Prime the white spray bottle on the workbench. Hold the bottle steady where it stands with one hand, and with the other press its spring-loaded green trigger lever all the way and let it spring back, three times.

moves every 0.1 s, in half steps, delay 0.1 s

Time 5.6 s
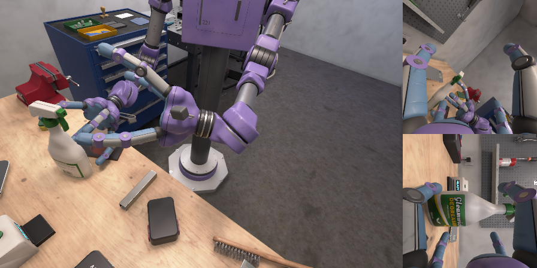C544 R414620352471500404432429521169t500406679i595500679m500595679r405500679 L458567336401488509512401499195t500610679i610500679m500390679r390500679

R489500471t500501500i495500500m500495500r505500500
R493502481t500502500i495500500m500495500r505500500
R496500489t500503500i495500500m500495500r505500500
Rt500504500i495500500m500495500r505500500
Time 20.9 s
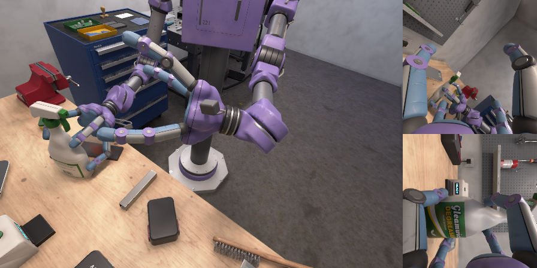C544 R413620346472500404432429520124t500418678i558502679m500561679r414507678 L470560333401488512512401499195t500610679i610500679m500390679r390500679

Rt500482500i536498499m500538498r477494499
R500500500t500495500i519499499m499517499r494496500
Rt500505500m499501501r508498501
Rr511499501
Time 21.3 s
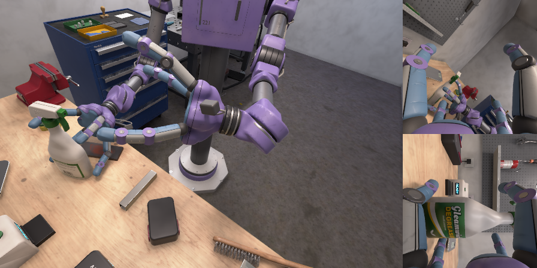C544 R413620346472500404433429520185t500398679i599500679m500602678r391501678 L470560333401488512512401499195t500610679i610500679m500390679r390500679

hold
R502500501m500499500
R503500508
R505500518
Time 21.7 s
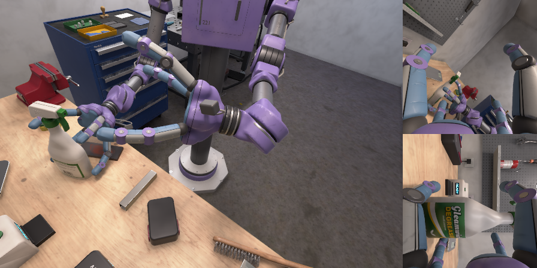C544 R414620346472500404433429520180t500401679i600500679m500600679r400500679 L470560333401488512512401499195t500610679i610500679m500390679r390500679

R510498535
R514496550
R518490561
R519486564
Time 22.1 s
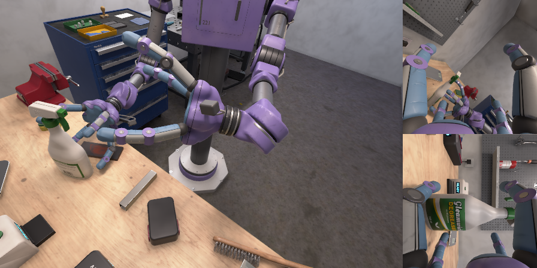C544 R416619355472500404432429519179t500401679i600500679m500599679r400500679 L470560333401488512512401499195t500610679i610500679m500390679r390500679

R518482561
R516482551
R510486535
R506492520
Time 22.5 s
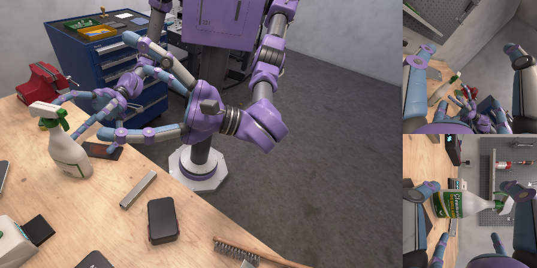C544 R420615367472500404432429519179t500401679i600500679m500599679r400500679 L470560333401488512512401499195t500610679i610500679m500390679r390500679

hold
hold
R500500500
hold
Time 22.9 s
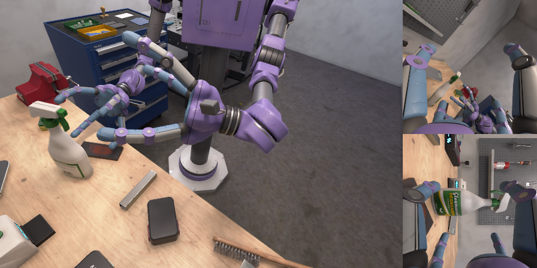C544 R420615369472500404433429520179t500401679i600500679m500599679r400500679 L470560333401488512512401499195t500610679i610500679m500390679r390500679

hold
hold
hold
hold
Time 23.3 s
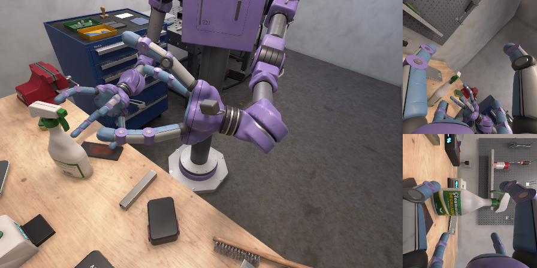C544 R420615369472500404433429520179t500401679i600500679m500599679r400500679 L470560333401488512512401499195t500610679i610500679m500390679r390500679

hold
hold
hold
hold
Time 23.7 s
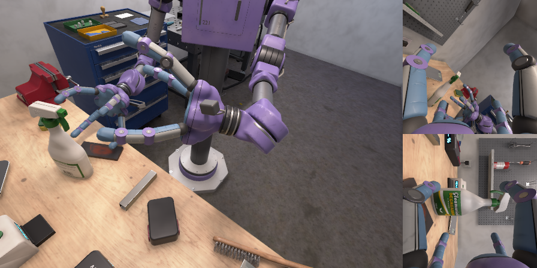C544 R420615369472500404433429520179t500401679i600500679m500599679r400500679 L470560333401488512512401499195t500610679i610500679m500390679r390500679

done
